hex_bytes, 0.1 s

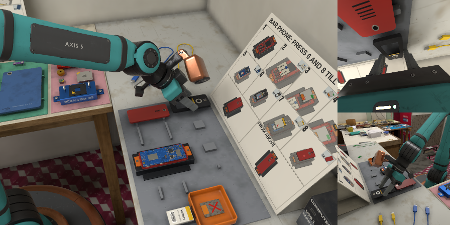R 69 621 699, 62 77 17, -26 0 96, 51. Camera 649, 1 69 72, 100 -1 0

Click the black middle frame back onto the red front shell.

807762749800800800A06
